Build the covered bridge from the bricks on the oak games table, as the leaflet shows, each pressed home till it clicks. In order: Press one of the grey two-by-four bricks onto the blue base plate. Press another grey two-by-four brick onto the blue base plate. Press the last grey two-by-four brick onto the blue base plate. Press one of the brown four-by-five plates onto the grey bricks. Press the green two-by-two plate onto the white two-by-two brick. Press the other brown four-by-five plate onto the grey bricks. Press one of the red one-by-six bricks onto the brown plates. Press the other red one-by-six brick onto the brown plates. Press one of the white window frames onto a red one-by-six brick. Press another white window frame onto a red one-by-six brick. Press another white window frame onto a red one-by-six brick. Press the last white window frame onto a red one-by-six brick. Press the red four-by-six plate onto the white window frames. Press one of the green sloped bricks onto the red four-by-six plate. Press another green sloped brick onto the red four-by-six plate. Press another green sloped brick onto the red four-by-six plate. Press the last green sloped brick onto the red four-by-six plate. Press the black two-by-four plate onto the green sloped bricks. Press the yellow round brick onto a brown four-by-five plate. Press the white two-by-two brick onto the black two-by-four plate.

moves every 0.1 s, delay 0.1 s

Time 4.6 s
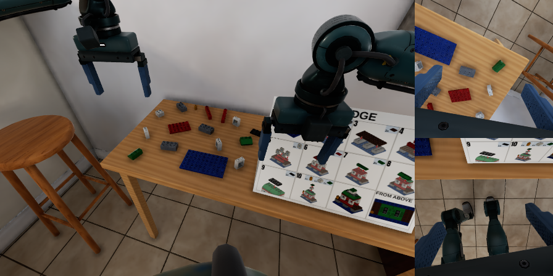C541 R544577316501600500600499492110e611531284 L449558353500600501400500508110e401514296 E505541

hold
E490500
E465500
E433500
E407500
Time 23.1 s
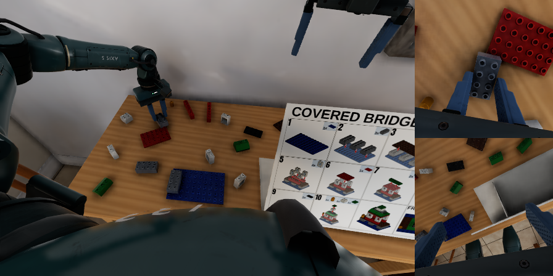C550 R559549336500600500593500463110e596513274 L456625375505600492417499445026e413541324 E522550

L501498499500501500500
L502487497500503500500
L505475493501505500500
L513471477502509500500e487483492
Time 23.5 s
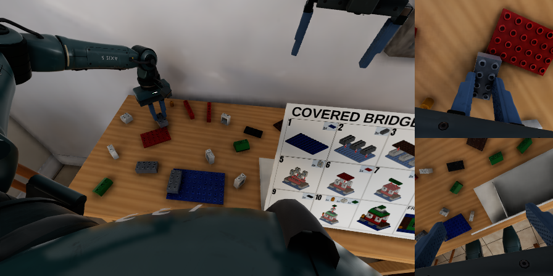C550 R559550336500600500593500463110e596513274 L456624374505600492416499446025e412540324 E522550

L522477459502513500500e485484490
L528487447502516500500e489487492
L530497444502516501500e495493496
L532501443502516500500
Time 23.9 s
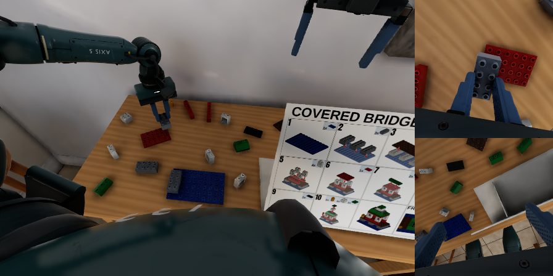C550 R559549336500600500593500463110e596513274 L464614360503600495408501462025e407534320 E522550

L532503443502516500500
L531502444502515500500
L531503442502515501500
L531503443502516501500
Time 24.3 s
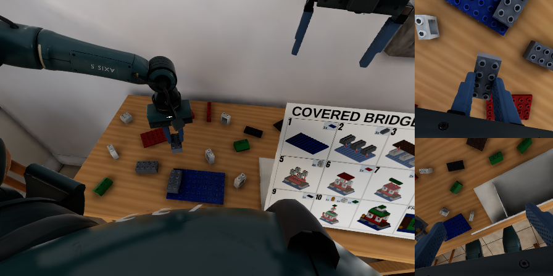C550 R559549336500600500593500463110e596512274 L478615336502600498401501483024e409533321 E522550

L530505445501516500500e536497517
L525510455501513500500e536500516
L518514468501510500500
L509514484500505500500
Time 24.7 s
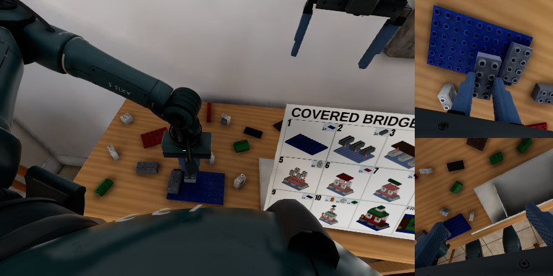C550 R558550336500600500593500463110e596513274 L490618314500600501400500505024e422533328 E522550

L503511494
L500506500500500500500
hold
hold
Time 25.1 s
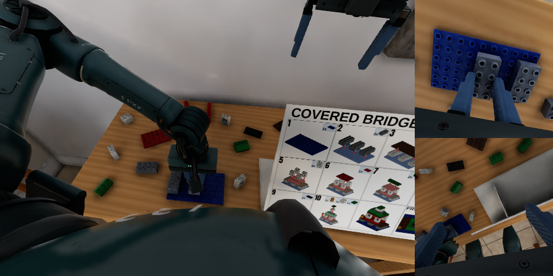C550 R559550336500600500593500463110e596513274 L492623310500600501400500510024e427536330 E522550

hold
hold
L501502500
L502505500
L501506500
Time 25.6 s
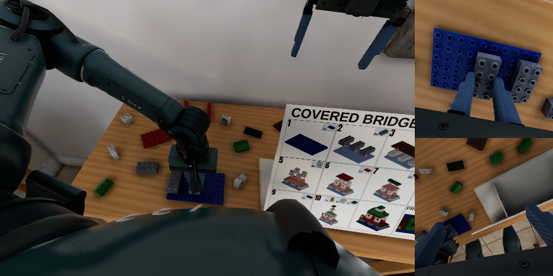C550 R559550336500600500593500463110e596513274 L493623310500600501400500510024e428536330 E522550

L500507500
L500510500
L500514500
L500515500
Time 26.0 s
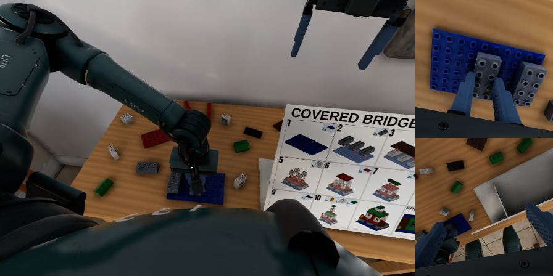C550 R559550336500600500593500463110e596513274 L493626311500600501400500510024e429538331 E522550

L500511500
L500506500
L500501500
L500500500
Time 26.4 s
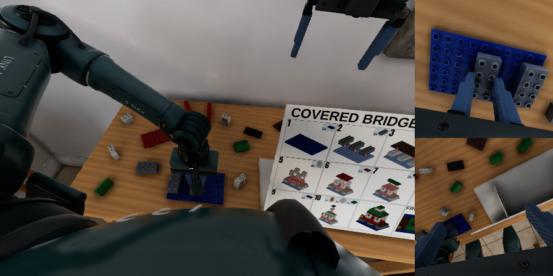C550 R559550336500600500593500463110e596513274 L493626311500600501400500510024e429538331 E522550

hold
hold
hold
L500500500500500500510
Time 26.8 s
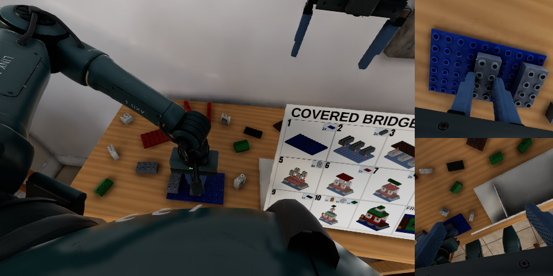C550 R559550336500600500593500463110e596513274 L493626310500600501400500510024e429538330 E522550

L500500500500500500507
hold
hold
L500499500
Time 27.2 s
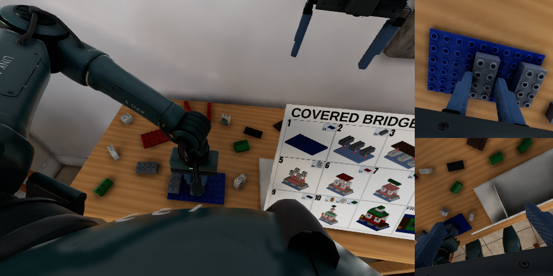C550 R559550336500600500593500463110e596513274 L493626310500600501400500510031e429538330 E522550

L500489500
L496479501500499500538
L479476507500498500500
L460480515500496500500
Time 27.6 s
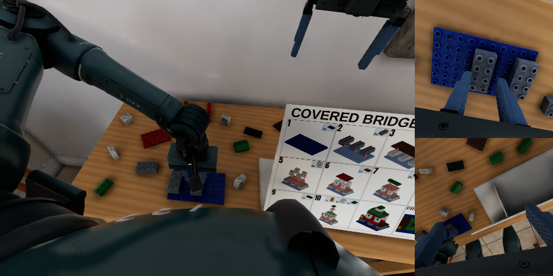C550 R558550336500600500593500463110e596513274 L491620311500600501400500509038e427536330 E522550

L445488520500495500500
L438495523500495500500
L437501523499495500500e435515448
L442505521499495500500e448519449
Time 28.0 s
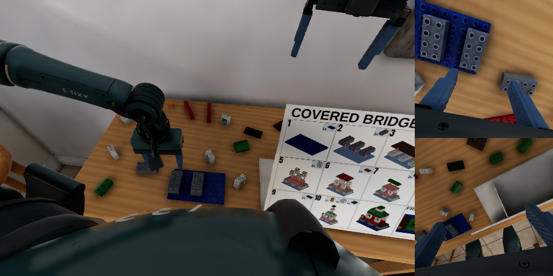C550 R559550336500600500593500463110e596513274 L469616319501600501400501502069e401534316 E522550

L460511514500497501500e469516467
L480515508
L493512503
hold
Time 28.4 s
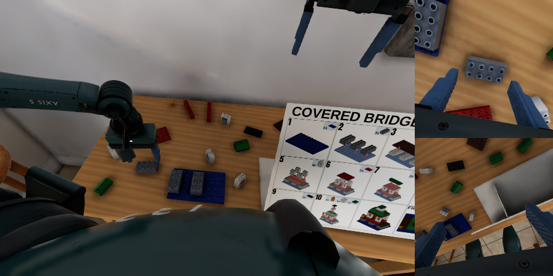C550 R558549336500600500593500463110e596512274 L454619324500600501400500499069e387540301 E522550

L500500500500499500500
hold
L500500500
hold
L500502500
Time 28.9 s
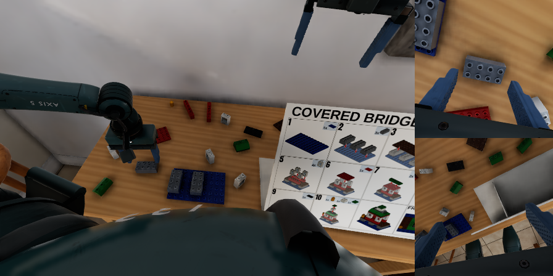C550 R559549336500600500593500463110e596513274 L454620324500600501400500498069e387540301 E522550

L500508500
L500515500
L500516500
L500512500500500500460
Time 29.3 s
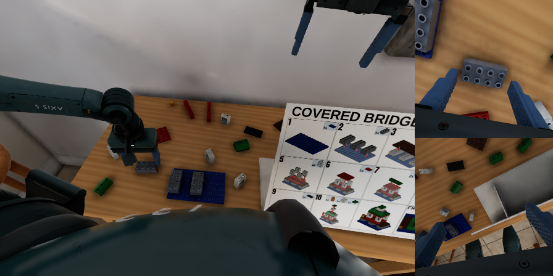C550 R559549336500600500593500463110e596513274 L454624324500600501400500498069e387540302 E522550

L500506500500500500460
L500502500500500500460
L500500500500500500460
L501498500500499500490
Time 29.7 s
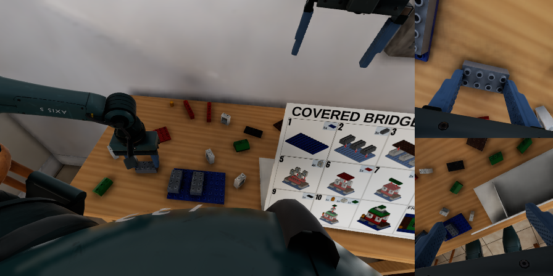C550 R559549336500600500593500463110e596513274 L454626324500600501400500498057e388541303 E522550

L503487499500494500490
L509474497500486500490
L526469493501475500500
L544472488500466500500
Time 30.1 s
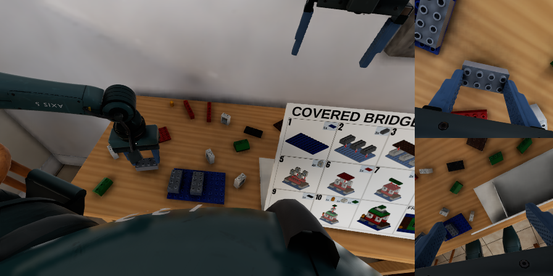C550 R559549336500600500593500463110e596513274 L457619324500600501401500483056e388540303 E522550

L555481484500462500500e544488543
L560489482500460500500e556489546
L561494482500460499500
L562496482500459499500
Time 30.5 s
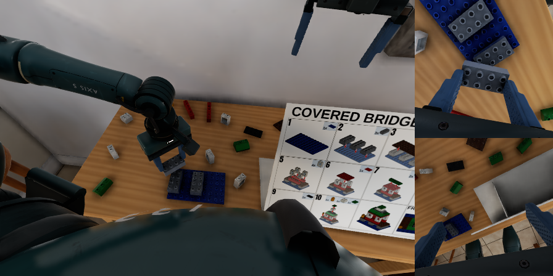C550 R559549336500600500593499463110e596513274 L480612317499600501424500435056e405536319 E522550

L560501483500459499500
L557507484500461499500e566508519
L544519487500465499500
L526526492500473499500
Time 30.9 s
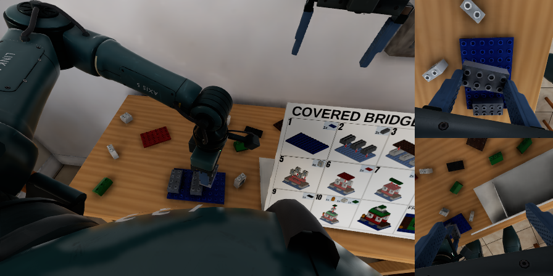C550 R559549336500600500593499463110e596512274 L504613310499600501471500404056e433537331 E522550

L511523497500484499500
L503515500
L500507501
hold
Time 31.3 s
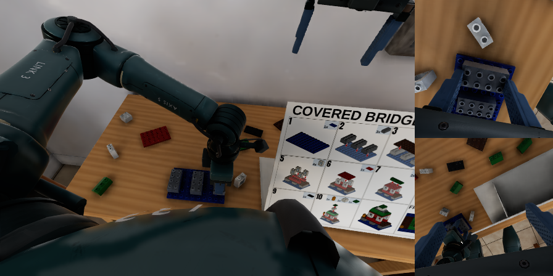C550 R559548336500600500593500463110e596512274 L509621309500600500491500400056e442543333 E522550

hold
hold
L500502499
L501504499
L501506499
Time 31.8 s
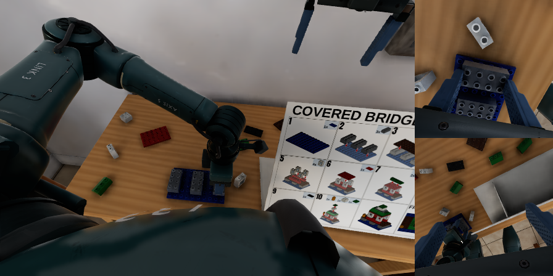C550 R559548336500600500593500463110e596512274 L509622309500600501490501400056e442543333 E522550

L500507500
L500511500
L500515500
L499515500
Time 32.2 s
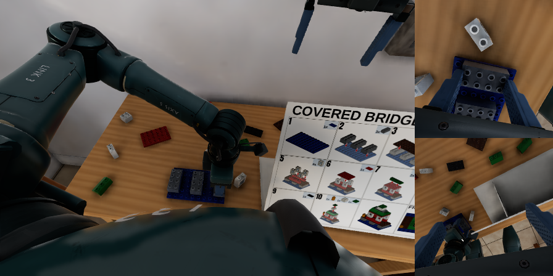C550 R559548336500600500593500463110e596512274 L509624309500600501490501400057e442545333 E522550

L499511500
L499506500
L499501500
L499500500
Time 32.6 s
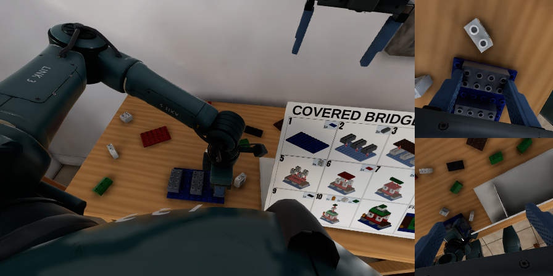C550 R559549336500600500593500463110e596512274 L509624309500600501490501400056e442545333 E522550

hold
hold
hold
L500500500500500500510
L500500500500500500507
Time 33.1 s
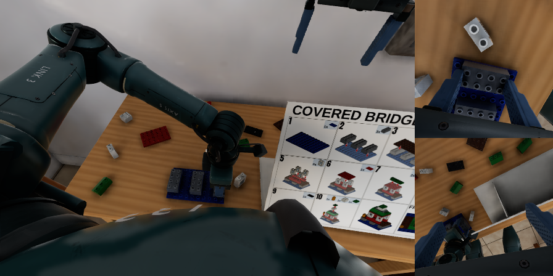C550 R559548336500600500593500463110e596512274 L509624308500600501490501400056e442545333 E522550

hold
hold
R502500499500502500460 L500499500
R512501492500514500500 L500491500
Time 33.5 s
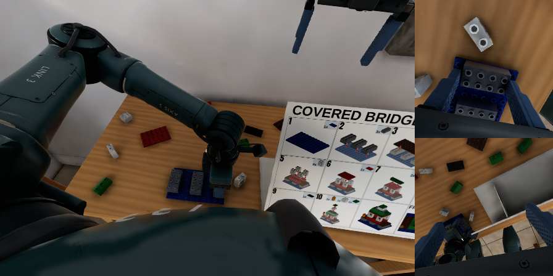C550 R559548336500600500593500463110e596512274 L509624308500600501490501400063e442545333 E522550

R524501484500528500500 L499481503500499500506
R532501479500536500500 L494476513500496500500
R533501478500539501500e528497476 L486477525500492500500e476482497
R533501478499539501500e527497473 L478482540500488500500
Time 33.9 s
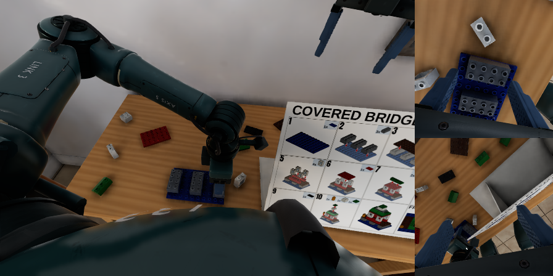C550 R567549331501600500576500435083e603512268 L508618311500600501492501400069e439542333 E522550

R533501478499539500500 L474487548500486500500
R534502479499539500500 L471491552499485501500
R534501479500540500500 L470491554500485501500
R534501478500540500500 L470492554500486500500
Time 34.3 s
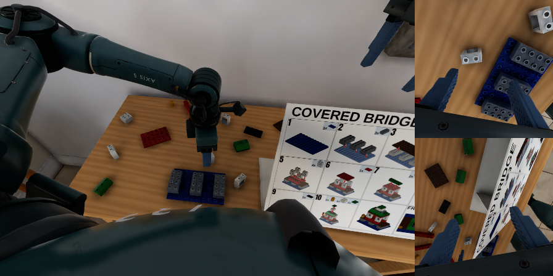C550 R581550321500600500529500404070e614513257 L498612329500600500512500401069e425538329 E522550

R533501478499539500500 L471492554500486500500
R533502478499539501500 L471492554500485500500
R533502479500539501500e514501471 L472492551501486501500
R534501479500539500500 L476494543501488501500
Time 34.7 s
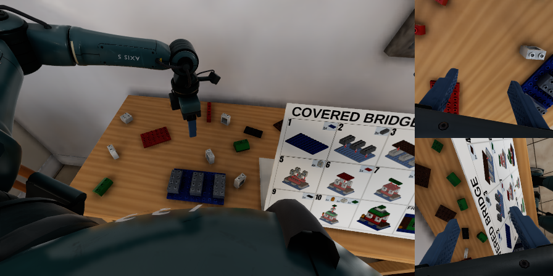C550 R595551312500600499472499404070e622514245 L485609352500600499532499405069e416537326 E522550

R533501478499539500500 L483495533500492500500
R533502478499539500500 L491498518500496500500
R533502479500539500500 L497499506
R533501479500539500500
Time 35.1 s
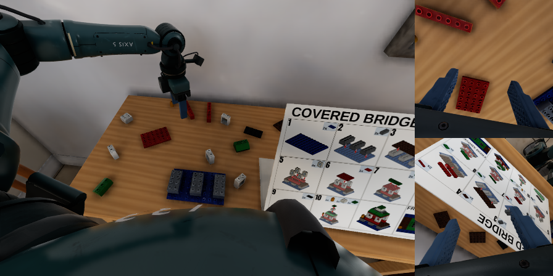C550 R609552303499600500424499435070e627516233 L477607366500600499544499410069e416537325 E522550

R534501478500539500500
R534501479500539500500e505506476
R533501479500538500500e503503478
R530501480499536501500
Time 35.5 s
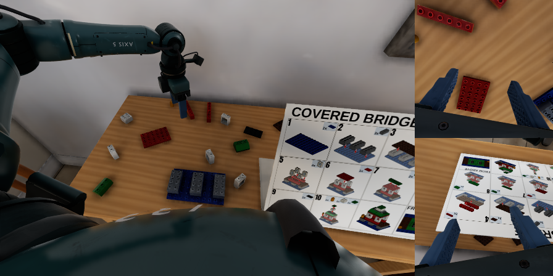C550 R623552294500600500401500486070e630519222 L477607366500600500544500410069e416537325 E522550

R526501483499531501500
R517501490500519500500
hold
R500500500
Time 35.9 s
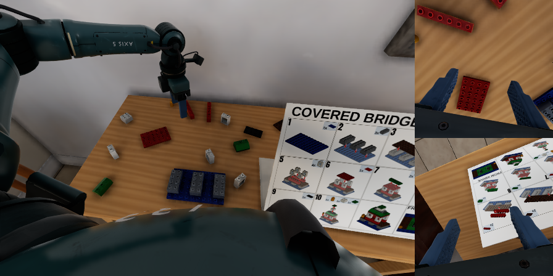C550 R634553287499600500404499528070e631521216 L477607366500600500544500410069e415537325 E522550

hold
hold
hold
B500499501
B499497504
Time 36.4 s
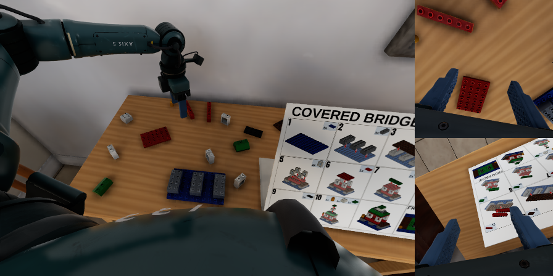C550 R634552287499600500404499529070e631521215 L477607366500600500544500410069e416537325 E522550

B498494509
B497491514
B496487519
B495484523
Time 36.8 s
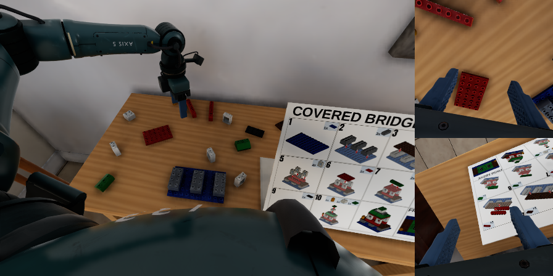C550 R634552287499600500404499529070e631521215 L477607366500600500544500410069e416537326 E522550

B494481528
B493478532
B492475537
B492473540
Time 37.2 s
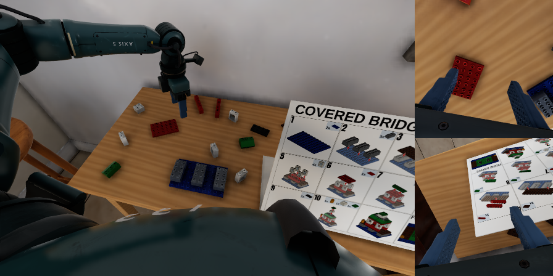C550 R634552287500600500404499529070e630521215 L477607366500600500544500410069e416537327 E522550

B492470544
B491468546
B490466550
B490464553
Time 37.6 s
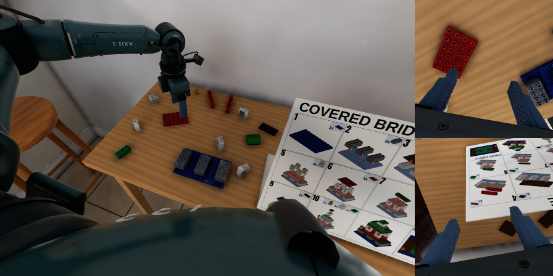C550 R634553287499600500404499529070e629521214 L477607366500600500544500410069e416537328 E522550

B490462555
B489461557
B489460558
B489459560
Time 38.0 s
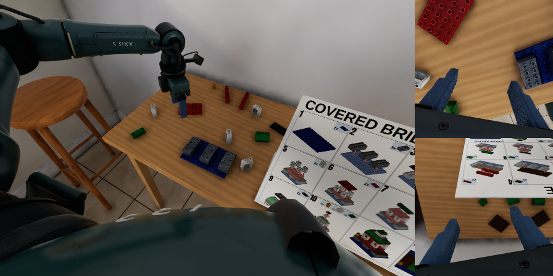C550 R634553287499600500404499529070e629521214 L477607366500600500544500410069e416537329 E522550

B489459560
B488459560
B488458560
B489459559
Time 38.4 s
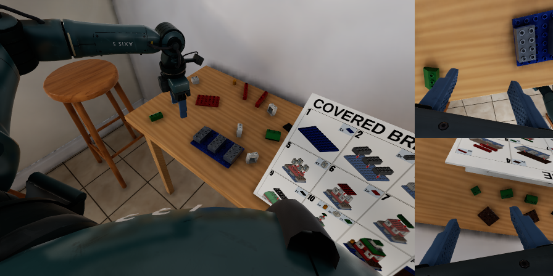C550 R634552287499600500404499529070e629521214 L477607366500600500544500410069e416537329 E522550

B489460559
B489461558
B489461557
B490462554
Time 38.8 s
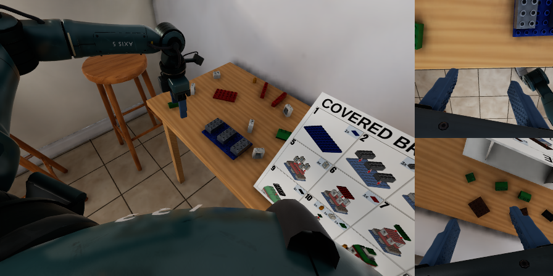C550 R634552287499600500404499529070e629521214 L477607366500600500544500410069e416537329 E522550

B490464552
R500500500 B490466549
B491469547
B492471543
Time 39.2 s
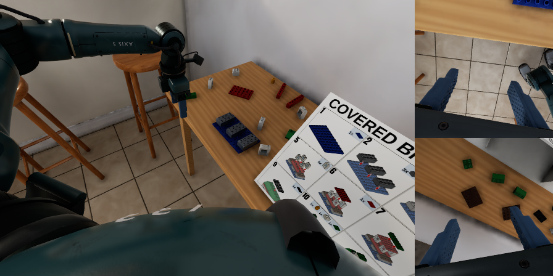C550 R634552287499600500404499529070e630521215 L477607366500600500544500410069e416537328 E522550

B492473540
B493476535
B493479531
B494482527
